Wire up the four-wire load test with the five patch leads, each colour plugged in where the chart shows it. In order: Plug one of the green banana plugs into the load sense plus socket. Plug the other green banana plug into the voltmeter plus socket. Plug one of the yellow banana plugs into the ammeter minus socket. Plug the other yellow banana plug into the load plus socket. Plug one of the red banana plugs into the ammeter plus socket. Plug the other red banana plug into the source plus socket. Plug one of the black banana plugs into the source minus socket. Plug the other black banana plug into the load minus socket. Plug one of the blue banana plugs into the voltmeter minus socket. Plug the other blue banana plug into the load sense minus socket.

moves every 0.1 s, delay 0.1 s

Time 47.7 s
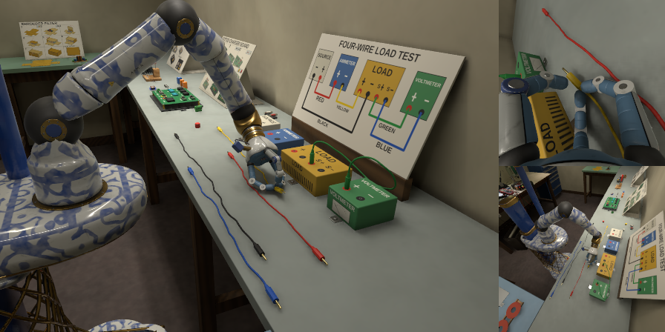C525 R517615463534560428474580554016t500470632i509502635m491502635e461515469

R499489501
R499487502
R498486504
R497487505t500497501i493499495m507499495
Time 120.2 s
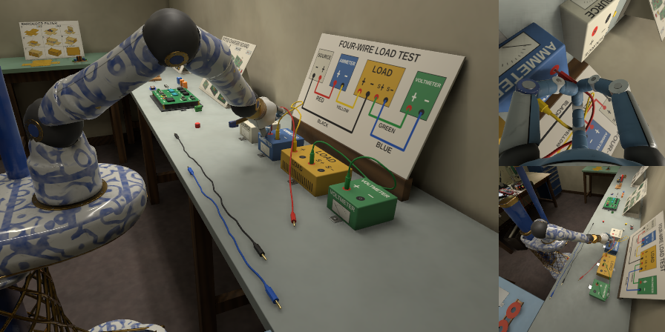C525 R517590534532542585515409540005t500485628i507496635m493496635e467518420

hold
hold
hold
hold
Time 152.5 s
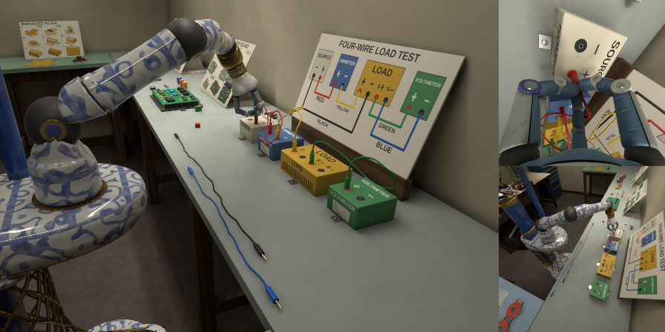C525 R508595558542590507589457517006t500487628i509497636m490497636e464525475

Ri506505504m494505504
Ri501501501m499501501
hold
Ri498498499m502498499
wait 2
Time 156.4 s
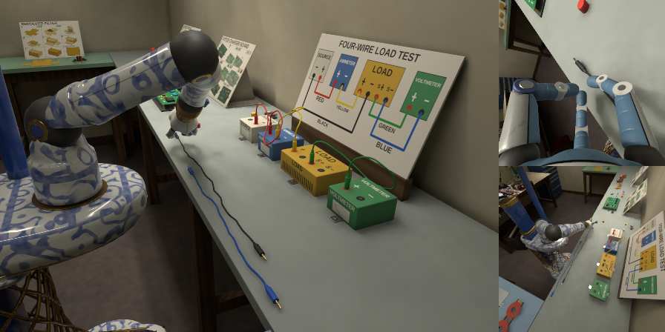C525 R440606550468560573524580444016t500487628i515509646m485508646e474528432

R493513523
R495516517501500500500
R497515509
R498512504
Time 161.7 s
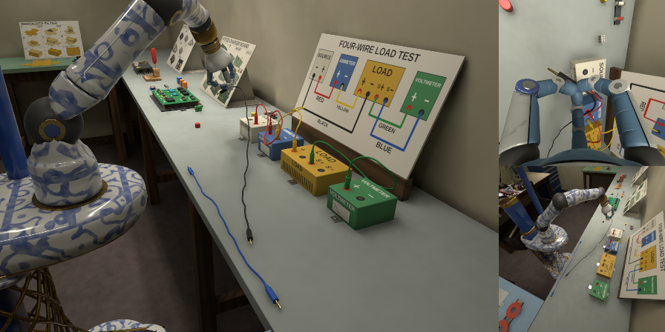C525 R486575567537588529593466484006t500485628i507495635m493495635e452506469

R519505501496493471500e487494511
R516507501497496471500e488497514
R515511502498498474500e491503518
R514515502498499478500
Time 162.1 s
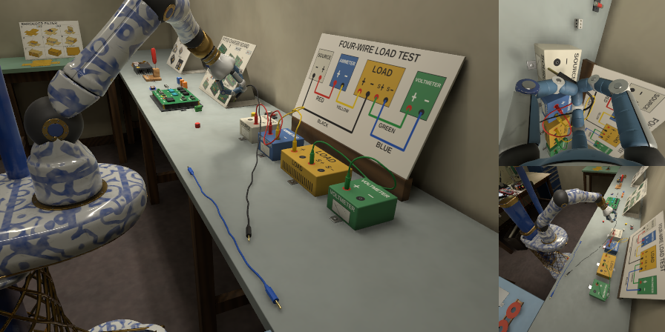C525 R497576568567569528572431497006t500485628i507495635m493495635e447504474

R511517502498499486500
R508516502499499493500
R505512501
R503507500500500499500
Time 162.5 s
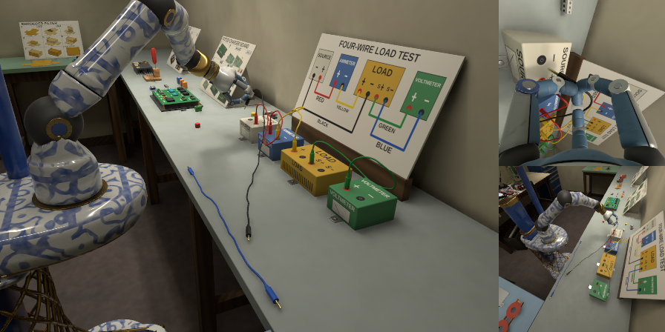C525 R502581569580553528555417500006t500485628i507495635m493495635e447508481

R502504500
hold
R500501500
hold
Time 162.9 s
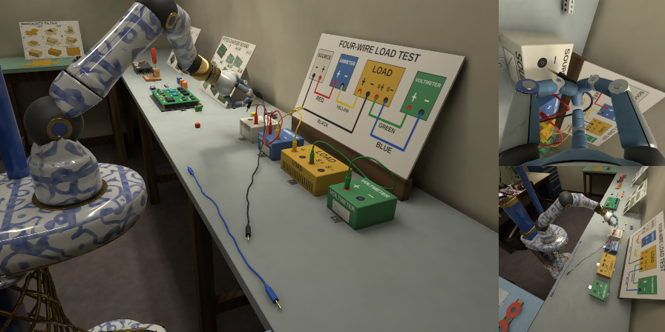C525 R503584569581552528554416500006t500485628i507495635m493495635e447510481

hold
hold
R500503501496500494500
R501507502493500488500
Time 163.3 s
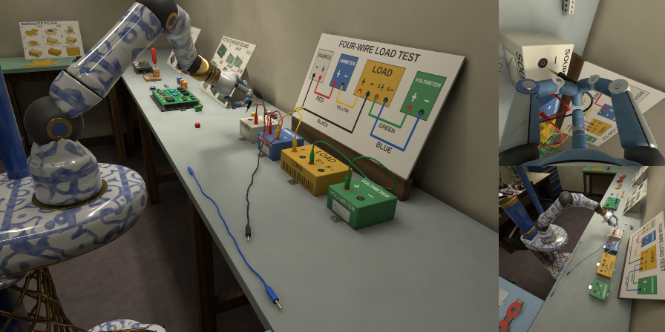C525 R503584569581552528555416500006t500485628i507495635m493495635e447510482

R501510504492500486500
R500510503493500488500
R500508502496500493500
R500506501498500497500
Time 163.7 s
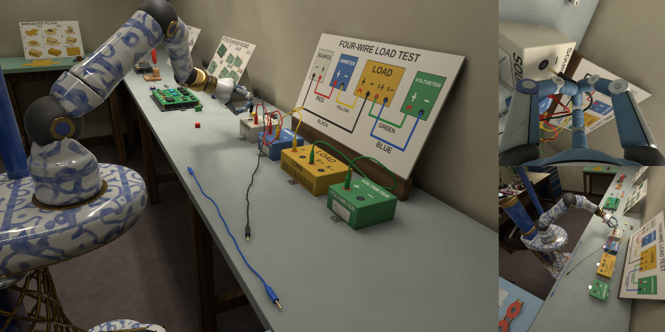C525 R504588570589540523538408510006t500485628i507495635m493495635e446515489

R500505499
R499505499
R498504499500500501500
R496504499500500502500
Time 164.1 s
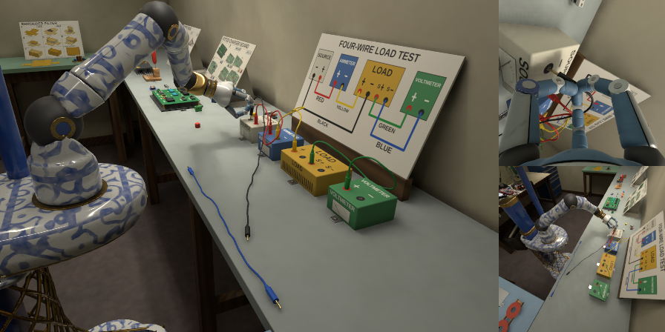C525 R503590570590539522537408511006t500485628i507495635m493495635e446517491

R495504499500500502500
R494505499499500502500
R496504499499500502500
Rm526493476
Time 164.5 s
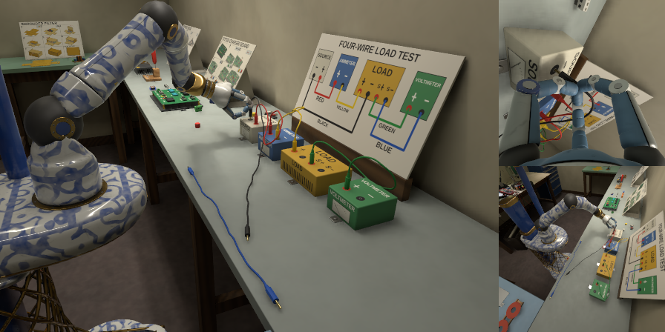C525 R502591570589541522539409511005t500485629i508496636m492496636e446517491

Rt500506496
hold
R500503500499500502500
R501505500498500508500
R502506500497500514500i474493476
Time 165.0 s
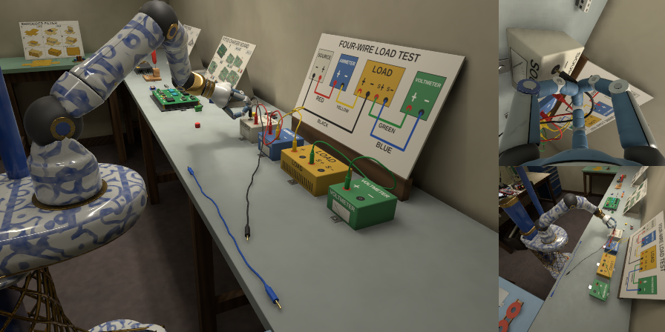C525 R501591570588542522540409512005t500485629i508496636m492496636e446516491

R501506500496500518500
R501507500495500520500
R501510501495500520500t500506496e514507491
R501512501495500521500t500506496e517513493
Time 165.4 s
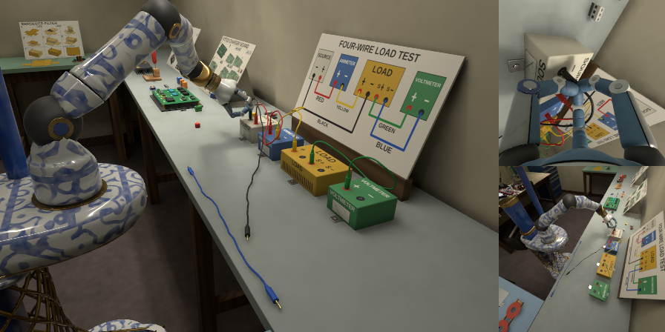C525 R502593570576562519560421516005t500486629i508497636m492497636e449515487

R502515501494499521500
R502515501495499521500
R503518502495500520500
R502520502495500519500
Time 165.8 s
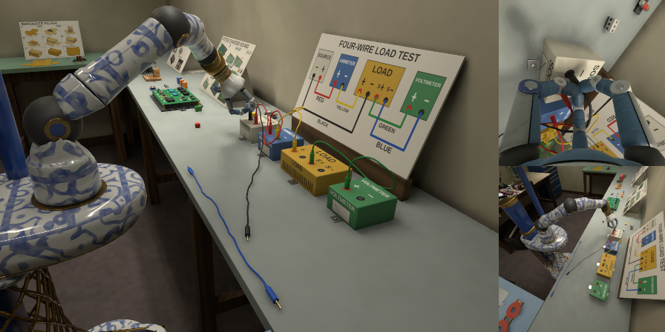C525 R502595570559579514577439521004t500487628i508498635m491498636e454520484

R501520501496500512500
Ri474490478
R500514501m527491478
R500507501
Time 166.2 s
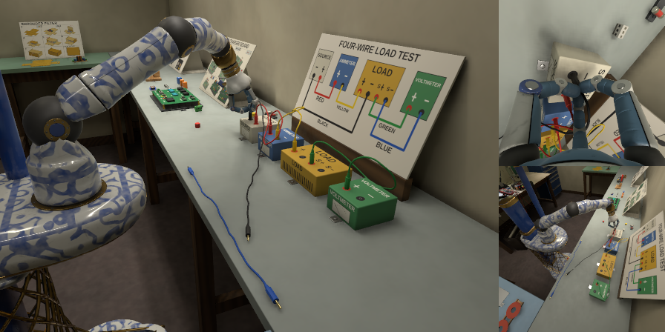C525 R502595570543590510587456523003t500489627i508499634m491499634e457525486

R500502501
R499498501t500503499
R499498501
Ri474492477
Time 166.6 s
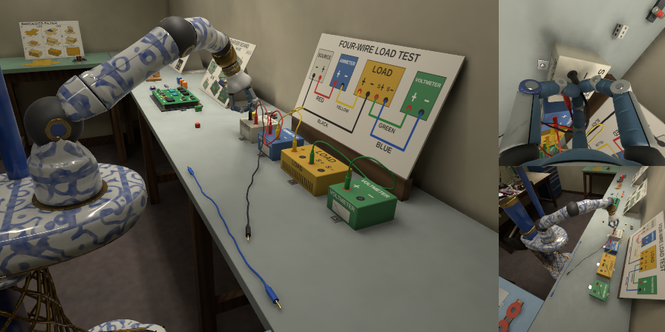C525 R502595570542590510587457523003t500488627i507498635m491498635e456525486

Rm528492476
hold
Rt500500499i490498495m511498494
R499500500500500501500t500500499i510507506m490507505
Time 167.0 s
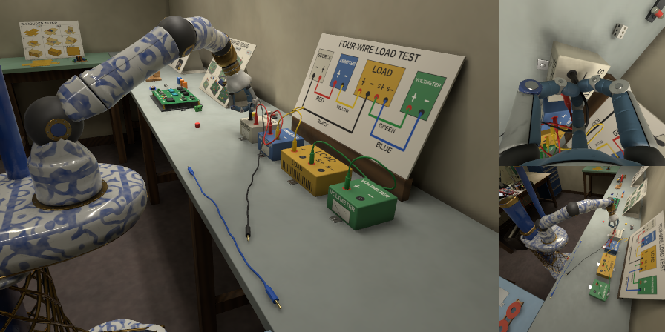C525 R502595570542590510587457523004t500488628i507497635m491497636e456525486

Ri511508507m490508506
Ri511509507m489510507
Rt500500501i510508505m489510506
R500499500i502505504m499505504
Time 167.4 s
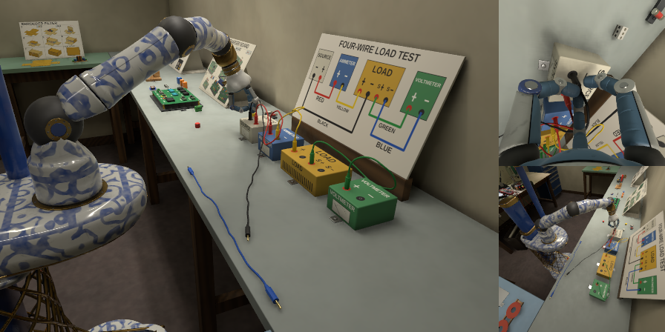C525 R502595570541591510588458523015t500488627i516504642m482503641e456525486

Ri497502502m504502502
Ri495500502m507500502
Ri496500501
hold
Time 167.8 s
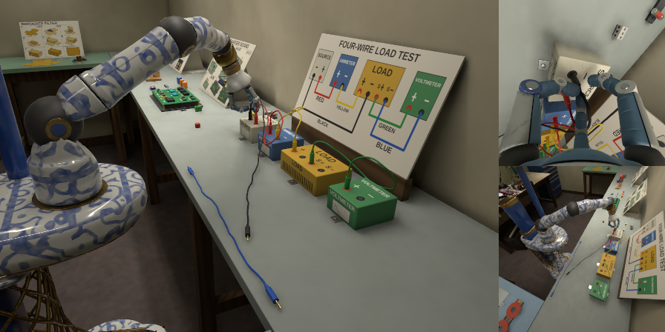C525 R502595570541591510588458523018t500488628i517508645m482509645e456525486

hold
R495489499500499499500
R488478497498498497500
R474473493494496493500e487477495
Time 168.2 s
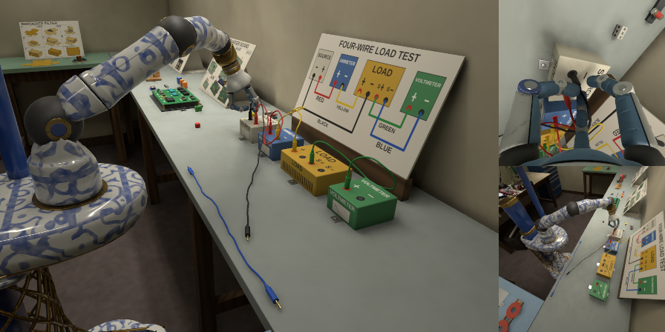C525 R502593570541591510587458524016t500488628i515509646m485508646e456524485

R460476490490493489500e480473497
R451480483484491486500e473472501
R451486474478490486500e471476504
R470495459475491488500e480480498
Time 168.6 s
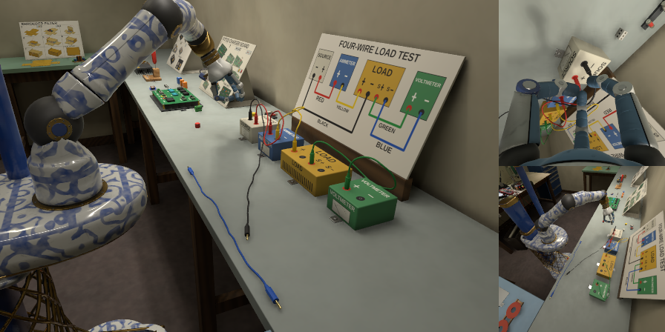C525 R489584566551586504579450535015t500488628i515509646m485509646e448513484

R491503444473492492500e492485490
R506508436472494496500e500489485
R510510435471495500500e503492485
R511511435471496504500e506494484
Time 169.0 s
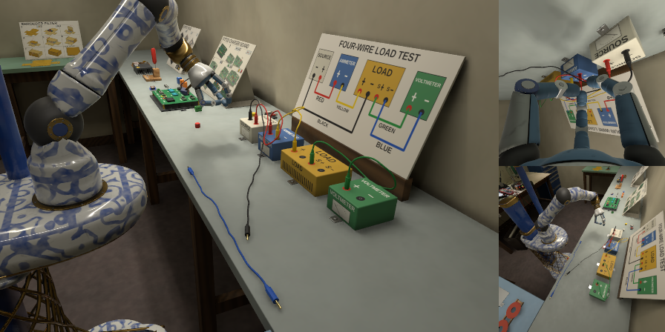C525 R480582547565574484565456562015t500488628i515509646m485509646e443505480

R512511435472497507500e508495484
R512510434473497511500e510497482
R512511434473498514500e511498481
R512511434475498516500e512500480
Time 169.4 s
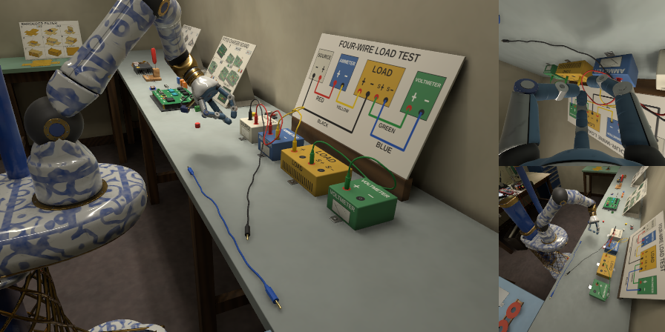C525 R485587515562566458561494579015t500488628i515509646m485509646e446502473

R512510435477498518500e513500477
R513510434479499521500e514501475
R513511434480499524500e515502474
R512510435483499525500e514503472
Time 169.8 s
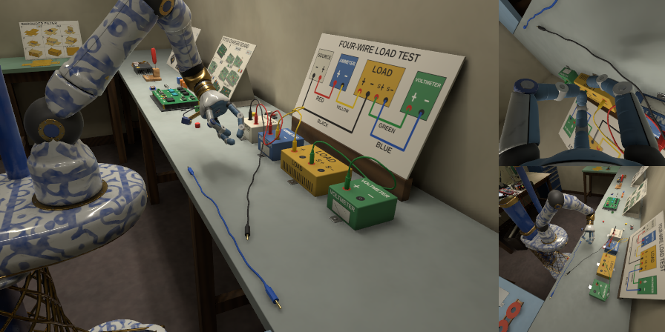C525 R490591487547562438554536576015t500488628i515509646m485509646e450501463

R512510434485499526500e514504470
R512511435488499527500e514506468
R512513438490500528500
R510516447493500526500
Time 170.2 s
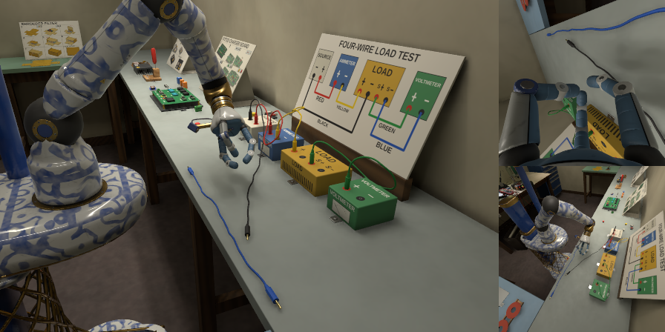C525 R494596459525561425532568566015t500488628i515509646m485509646e456503450

R509518458496499523500
R506515471498499518500
R504510482499499511500
R502506490499499506500
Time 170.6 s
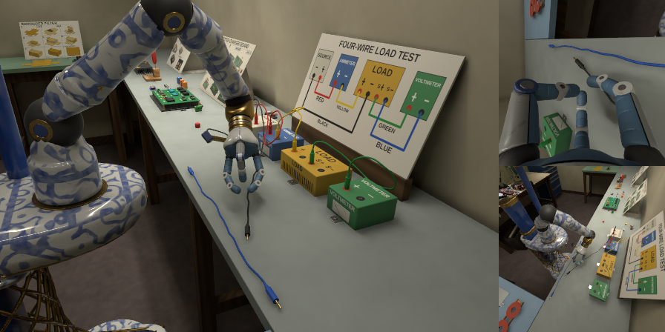C525 R497602441506561421508579561015t500488628i515509646m485509646e462508440

R501504494500500503500
R501502497500500502500
hold
hold
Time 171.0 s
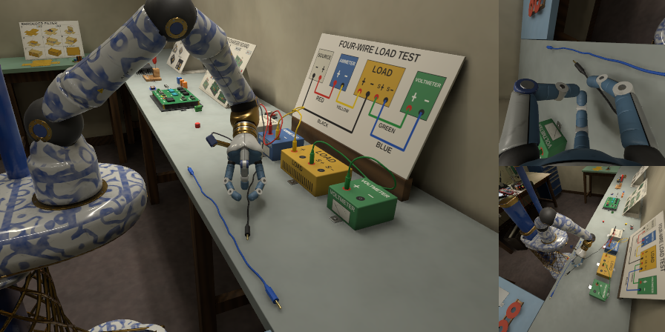C525 R498605436501560420500580560015t500488628i515509646m485509646e463510439

R501504491e501502493
R502508482e502503488
R503511476
R503513474
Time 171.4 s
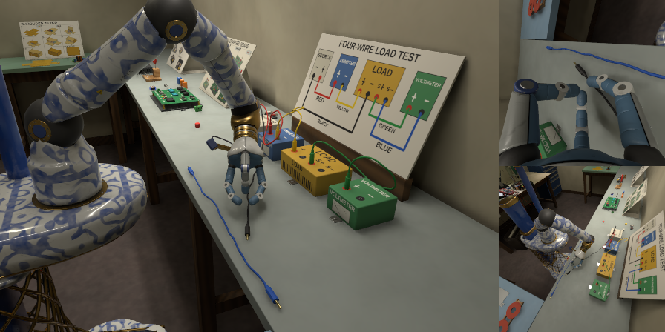C525 R499606433501560420500580560015t500488628i515509646m485509646e464511436

R502517479
R502518485
R501515492
R500512496
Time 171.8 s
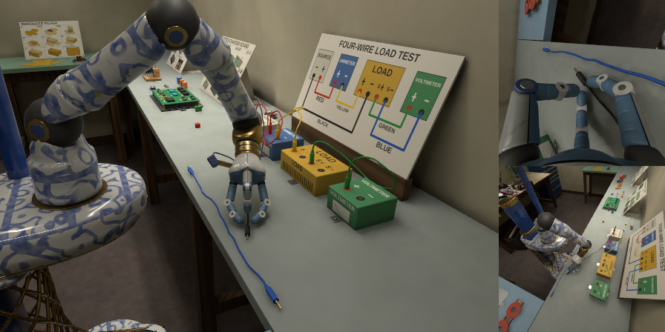C525 R500613424501560420499580560015t500488628i515509646m485509646e466513433

Ri500501501
R500504499i501507503m500507503
Ri499511504m500512504
Ri500514504m499514504
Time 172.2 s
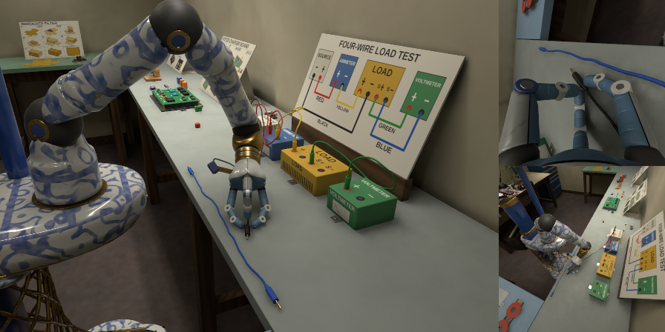C525 R500616423501560420500580560012t500488628i514503645m486503645e467515433

R500504498t500486507i492502492m508502492
R500506498t500480505i490498487m511498487
R500507499t500483503m510498488
Rt500491500
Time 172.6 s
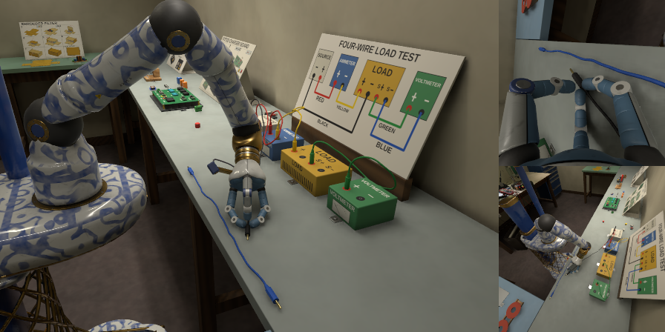C525 R500616423501560420500580560011t500481632i510503642m489503642e467515432

R500502499
R500501499
R500499500t500501500
R500496500t500502500
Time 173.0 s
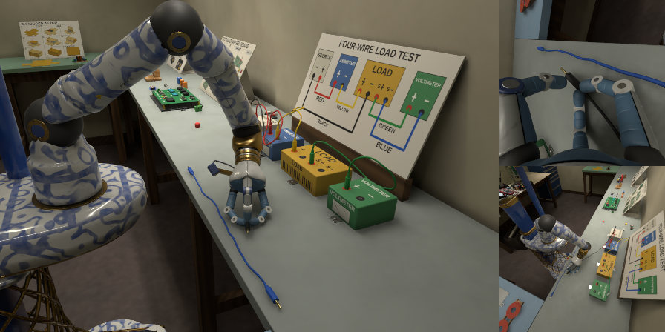C525 R500617423501560420500580560017t500468633i509500635m491500635e467515432

R500493500t500503500
R500489500t500503500
R500488501e496495497
R500488503
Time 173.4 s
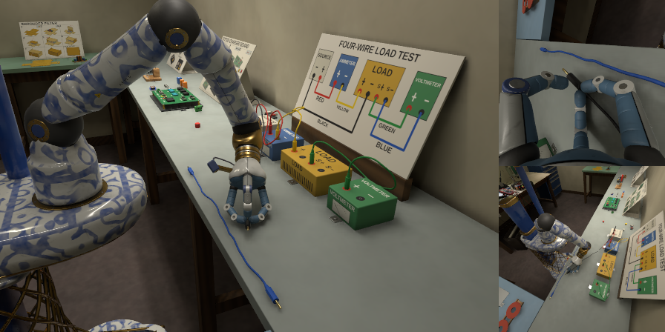C525 R500614423501560420500580560016t500470633i509502636m491502636e466513432

R500487505i495500497
R500486506
R499486506t500496501i494500496m506500496
R500486505t500499500i489497492m511497492
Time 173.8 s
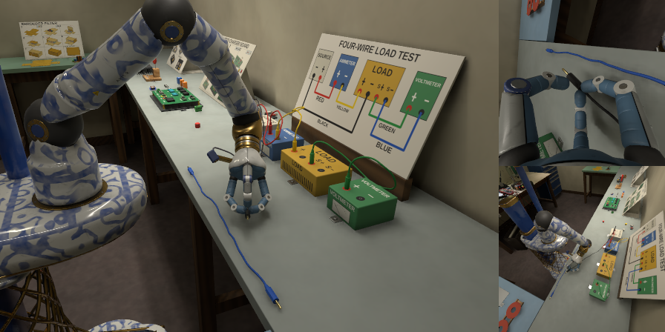C525 R500609425501560420500580560015t500471633i509502636m491502636e463511432

R500487506t500506497i483493486m517493486
R500489505t500513494i477490479m523490479
R500489504t500512494i477491479m523491479
R500490504t500508496i475493480m525493480
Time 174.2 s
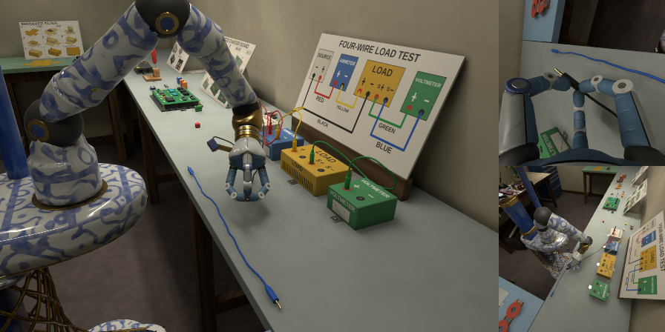C525 R500604427501560420500580560013t500474632i509499634m492499634e461507433

R500492504t500507498i474493480m526493480
R500495502
Rt500506498i474495479m526495479
Rt500507497
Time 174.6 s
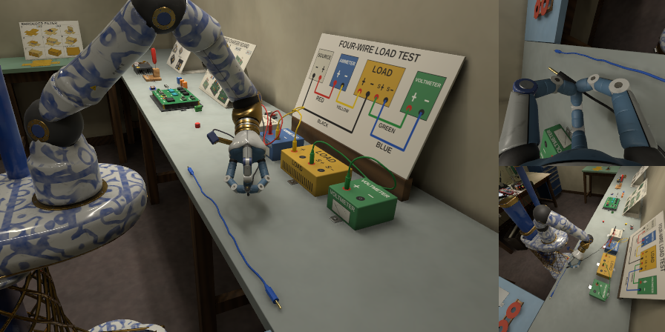C525 R500600428501560420500580560008t500483628i508494634m492495634e459506434

hold
R500500500
R503496503500499495500
R506491507501497488500m526494477
R509486510503495482500e484484501
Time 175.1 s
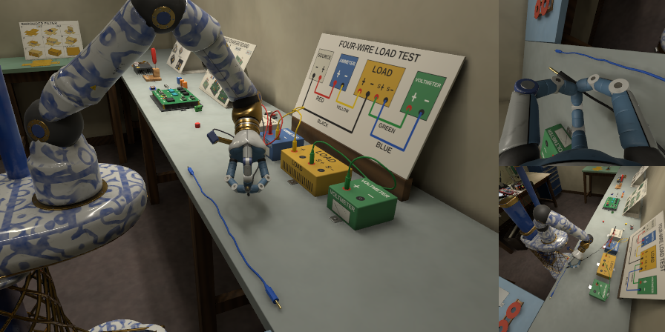C525 R500599429503560420501580560007t500484628i508495634m492495635e459505434

R512483512506494479500
R514481513513494477500
R515478515519494477500
R516476515524495480500
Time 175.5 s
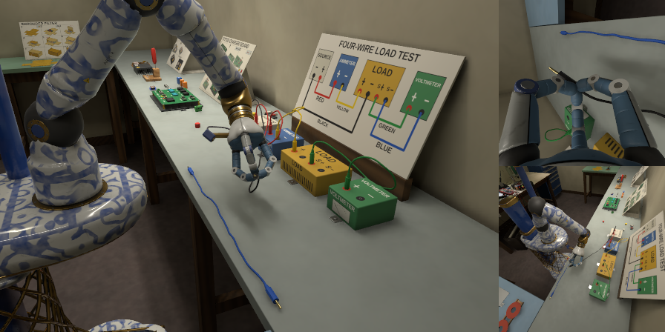C525 R506592434527563428519570569007t500484628i508495634m492495635e450497435

R518476516527496485500
R519477517530497491500
R520477520532498495500e467487487
R520480527532500498500e483495484
